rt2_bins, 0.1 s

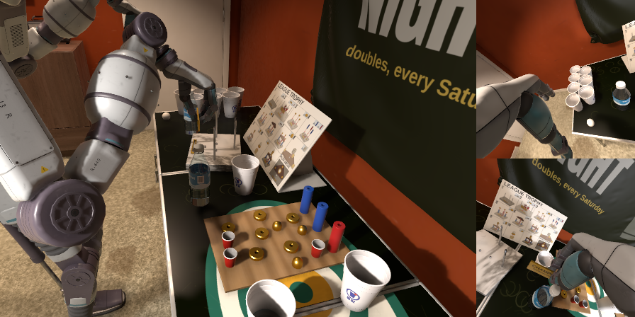R 459 -56 282, 3 0 -100, 98 -19 3, 0, tips 21 48 153, 33 67 155, 9 69 154. L 314 581 374, 2 2 -100, -87 -50 -3, 119, tips 21 14 152, 30 -130 154, 6 -130 154. Base. Camera 333 -846 624, 26 81 -52, 96 -28 5

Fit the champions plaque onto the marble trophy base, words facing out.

0 128 151 123 128 128 126 255 128 128 128 128 128 128 128 128 128 128 128 128 128 128 128 0 128 128 128 128 128 128 128 128 128 128 128 128
